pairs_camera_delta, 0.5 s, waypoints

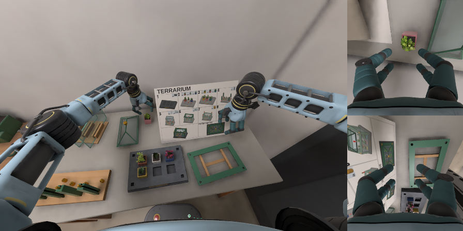R 241 45 565, 0 63 78, 23 76 -61, 45, tips 19 -31 131, 19 30 131, -19 31 131, -19 -31 131. L -163 -38 726, 17 52 84, -97 25 5, 52, tips 19 34 131, 19 -34 131, -19 -34 131, -19 34 131. Base. Head -3 51. Camera 638, 0 -63 -77

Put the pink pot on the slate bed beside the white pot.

R: position x=+1 y=+1 z=+0 grip=+1 thumb thumb_x=+0 thumb_y=+0 thumb_z=+0 index index_x=+0 index_y=+0 index_z=+0 middle middle_x=+0 middle_y=+0 middle_z=+0 ring ring_x=+0 ring_y=+0 ring_z=+0 | L: position x=+0 y=+37 z=+43 rotation rx=+0.3 ry=+0.0 rz=+0.7 grip=-1 thumb thumb_x=+0 thumb_y=+0 thumb_z=-1 index index_x=+0 index_y=+1 index_z=-1 middle middle_x=+0 middle_y=+0 middle_z=+0 ring ring_x=+0 ring_y=+0 ring_z=+0 | base forward=+0 left=+0 turn_left=+0.0
